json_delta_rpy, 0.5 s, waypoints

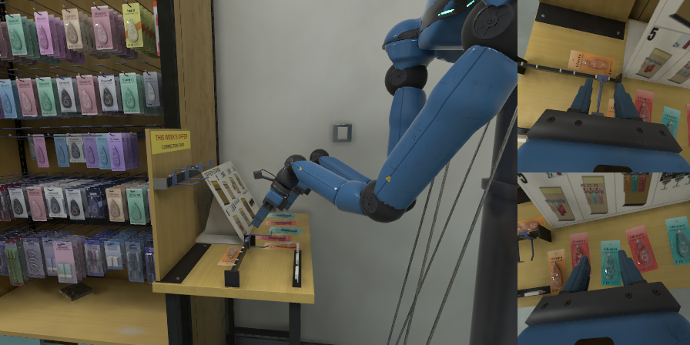R 446 -401 117, 57 0 -82, 0 -100 0, 52. L 531 -182 114, 58 0 -82, 0 -100 0, 40. Base. Camera 384 719 410, 15 -98 -14, -99 -15 -2

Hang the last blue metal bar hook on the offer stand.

{"right": {"position": {"x": -0.3, "y": 0.3, "z": 0.3}}, "left": {"position": {"x": 1.7, "y": 0.5, "z": -24.4}, "rotation": {"roll": 0.1, "pitch": 0.2, "yaw": -0.1}}}
